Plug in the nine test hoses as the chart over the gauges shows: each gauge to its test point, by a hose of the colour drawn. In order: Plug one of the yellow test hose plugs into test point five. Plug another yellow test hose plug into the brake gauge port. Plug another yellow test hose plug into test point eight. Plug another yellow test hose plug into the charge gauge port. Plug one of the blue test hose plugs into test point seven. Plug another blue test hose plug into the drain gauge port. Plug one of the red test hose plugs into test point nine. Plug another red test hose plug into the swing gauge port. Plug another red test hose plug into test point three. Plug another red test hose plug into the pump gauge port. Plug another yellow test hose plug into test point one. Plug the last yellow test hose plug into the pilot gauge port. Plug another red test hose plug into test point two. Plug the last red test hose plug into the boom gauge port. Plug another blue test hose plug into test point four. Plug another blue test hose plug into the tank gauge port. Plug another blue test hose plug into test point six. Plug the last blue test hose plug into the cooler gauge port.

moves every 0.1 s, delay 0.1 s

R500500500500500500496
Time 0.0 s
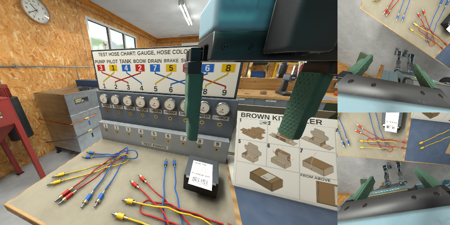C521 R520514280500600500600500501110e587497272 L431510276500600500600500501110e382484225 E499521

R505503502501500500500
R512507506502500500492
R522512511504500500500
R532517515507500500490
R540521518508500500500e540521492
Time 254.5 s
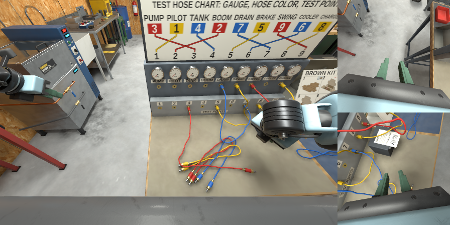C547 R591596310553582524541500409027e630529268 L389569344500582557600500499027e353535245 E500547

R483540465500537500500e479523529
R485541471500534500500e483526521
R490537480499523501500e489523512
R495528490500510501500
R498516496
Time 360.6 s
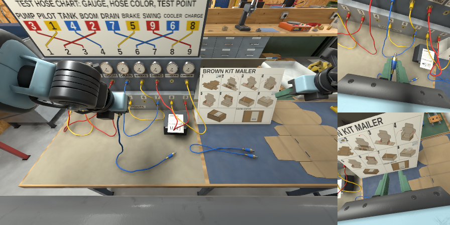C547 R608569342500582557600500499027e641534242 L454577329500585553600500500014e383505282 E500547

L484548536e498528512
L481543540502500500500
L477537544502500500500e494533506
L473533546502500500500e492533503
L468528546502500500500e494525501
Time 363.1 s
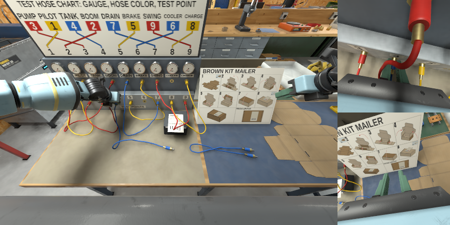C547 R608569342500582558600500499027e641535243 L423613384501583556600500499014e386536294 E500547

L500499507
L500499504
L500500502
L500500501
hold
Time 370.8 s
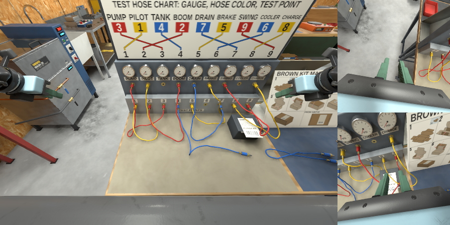C547 R608569342501582557600500499027e641534242 L388569344501582557600500499027e353531245 E500547

hold
hold
R498504493500504500500
R496508483500509500500
R492515472500518500500
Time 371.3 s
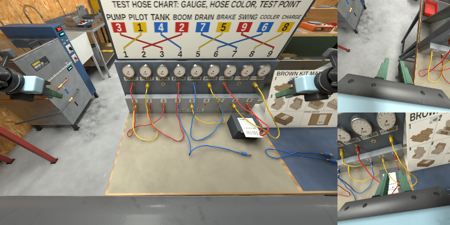C547 R608570341502582557600500497027e641535241 L388569344501582557600500499027e353531244 E500547

R488522465500526500500
R485528462499532500500
R484531462499535500500
R483533465500536500500
R482535470500536500500e487499543
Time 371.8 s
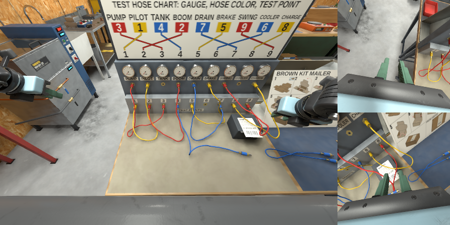C547 R601582323529582549586500450027e641537243 L388569344501582557600500499027e353531245 E500547

R482536476500536501500e479500551
R482536482500537501500
R482539487499537501500
R482542492499536500500
R485541499499531500500
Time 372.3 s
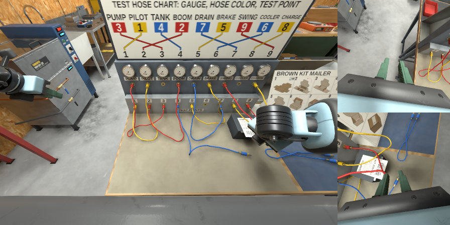C547 R591602311553582520535500406027e630540269 L388569344501582557600500499027e353531245 E500547

R488540503500525501500
R493533503500515501500
R497522502
R499511501
hold
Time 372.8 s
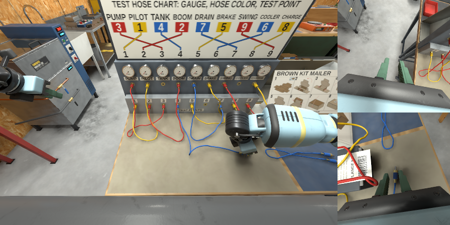C547 R586621311557582498498499400027e620550280 L388569344501582557600500499027e353531245 E500547

R500500500
hold
hold
hold
hold
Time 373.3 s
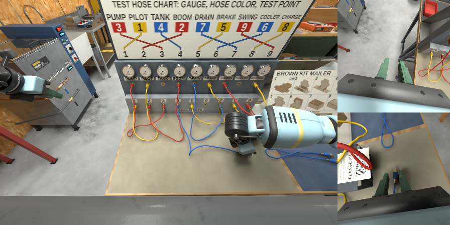C547 R586622311557582499498500400027e620550281 L388569344501582557600500499027e353531245 E500547

hold
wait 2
R502506499
R503512498501501500500
R503515498
R503516499
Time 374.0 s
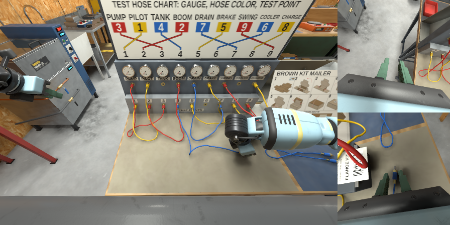C547 R587624311557582499498500400027e620552280 L388569344501582557600500499027e353531245 E500547

R501515500
R500512500
R500506500
hold
R500501500500500500473
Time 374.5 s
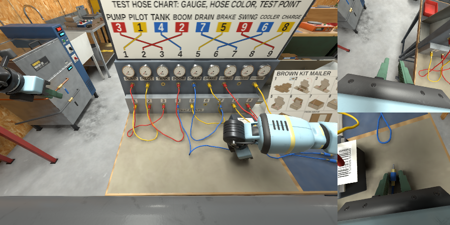C547 R587630311557582499498500400027e619555280 L388569344501582557600500499027e353531245 E500547

hold
hold
hold
hold
hold
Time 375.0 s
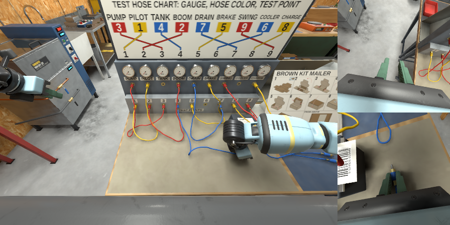C547 R587631311557582499498500400014e619555280 L388569344501582557600500499027e353531245 E500547

hold
R500490500
R498478500e502487501
R492463500500496500500e502478502
R486453500500490500500e498467506
R479447502500483500500e494456509
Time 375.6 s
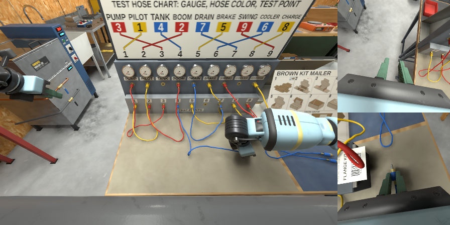C547 R586621311557582500500501400014e620549280 L388569344501582557600500499027e353531245 E500547

R474446504499477499500e490452510
R469446506499472499500e486454509
R464450508499469500500e487462506
R460454511500468500500e485471506
R457457515500467500500e486472505
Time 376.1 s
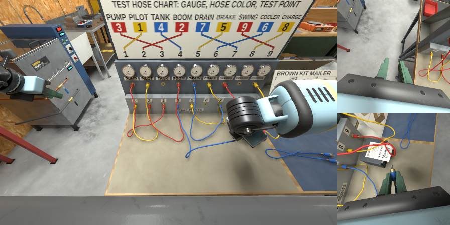C547 R571593313551582525544500410014e615526285 L388569344501582557600500499027e353531245 E500547

R454463518500466500500
R452467521500466500500
R450472524500467500500
R449477527500469501500
R448482530500471501500
